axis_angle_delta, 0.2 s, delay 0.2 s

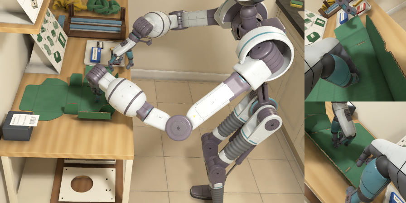R 654 -145 116, 1 0 -100, 94 34 0, 41, tips 25 18 145, 22 104 149, 9 55 93. L 766 7 23, 0 0 -100, -16 99 0, 0, tips 18 -52 153, 26 -65 155, 9 -54 93. Base. Camera 722 1582 1246, -12 -78 -61, -99 7 11

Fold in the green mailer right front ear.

right position: 0.3 0.0 -0.2; rotation: 0.02 1.00 0.00 0.2; gripper: 8.4; thumb: -0.3 -3.1 0.7; index: -0.1 2.6 0.4; middle: 0.0 0.0 -0.1
left position: 0.0 0.2 -1.9; rotation: 0.09 0.94 0.34 0.5; gripper: 0.0; thumb: 0.4 0.0 0.0; index: 0.0 0.0 0.0; middle: 0.0 0.0 -0.1
base: 0.0 0.0 0.0
